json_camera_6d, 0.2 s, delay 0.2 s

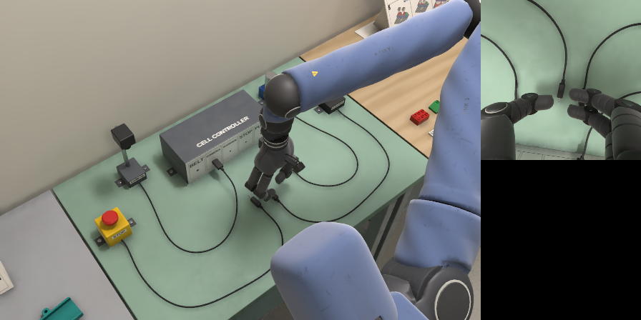R 86 68 1346, 2 63 78, -72 55 -43, 22, tips 0 -23 159, 15 22 160, -15 22 160. Base. Camera 1147, -1 -62 -79
{"arm": {"position": [0.086, 0.068, 1.346], "rotation": [0.697, 0.550, -0.461, -0.717, 0.552, -0.426], "gripper": 0.022, "thumb": [0.000, -0.023, 0.159], "index": [0.015, 0.022, 0.160], "middle": [-0.015, 0.022, 0.160]}, "base": [0.000, 0.000, 0.000]}

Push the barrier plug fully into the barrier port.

{"arm": {"position": [0.095, 0.091, 1.362], "rotation": [0.692, 0.558, -0.458, -0.722, 0.550, -0.421], "gripper": 0.023, "thumb": [0.000, -0.023, 0.159], "index": [0.015, 0.022, 0.160], "middle": [-0.015, 0.021, 0.160]}, "base": [0.000, 0.000, 0.000]}
